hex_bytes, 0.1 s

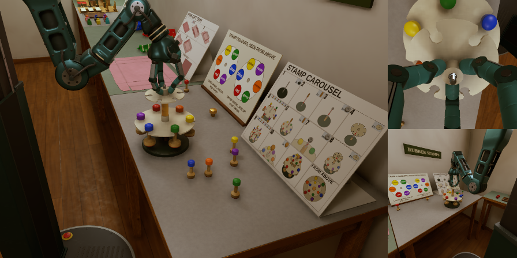R -81 386 935, -1 100 -2, -99 0 14, 20, tips 0 -18 152, 16 9 152, -16 9 152. Base. Camera 1451, 1 49 87, 100 -2 0

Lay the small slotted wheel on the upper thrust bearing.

800800800800800800D848007F3801800800800800800800800800800
